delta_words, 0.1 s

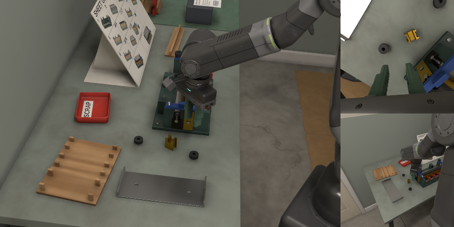R 102 785 953, 0 100 0, -59 0 81, 28. Base. Camera 901, 3 63 78, 100 -5 0

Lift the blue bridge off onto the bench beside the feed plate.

R left 14 up 32 away 52 cw 24 B500500500
